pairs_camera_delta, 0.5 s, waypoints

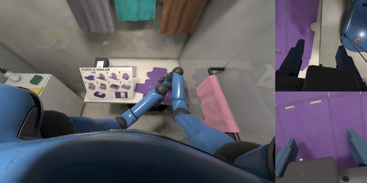R 194 -50 895, -40 38 83, 16 -87 47, 94. L 145 82 806, 2 40 91, -16 90 -40, 60. Base. Camera 801, 0 -47 -88

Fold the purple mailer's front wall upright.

R: position x=-1 y=+14 z=+22 rotation rx=+0.6 ry=-1.0 rz=+0.6 grip=-68 | L: position x=-2 y=+13 z=+29 rotation rx=-4.2 ry=-0.8 rz=-0.1 grip=-60 | base forward=+0 left=+0 turn_left=+0.0
